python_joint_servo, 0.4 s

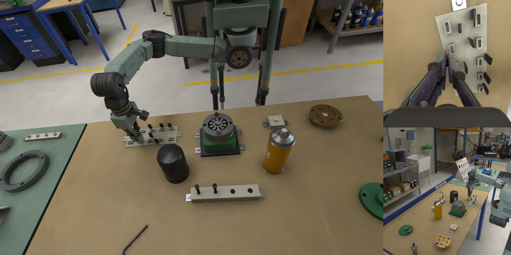R joints 84 102 -81 89 -78 99 -82, 652 -336 54, 0 0 -100, -100 2 0, 3. Torso joints 555. Base. Camera 1030 45 600, -61 -26 -75, -22 96 -15
arm.servo_j([1.471, 1.788, -1.413, 1.559, -1.353, 1.725, -1.432])
arm.gripper.move(0.003)
torso.move(0.555)
base.move(0.000, 0.000, 0.000)

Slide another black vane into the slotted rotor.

arm.servo_j([1.469, 1.866, -1.364, 1.617, -1.263, 1.751, -1.096])
arm.gripper.move(0.000)
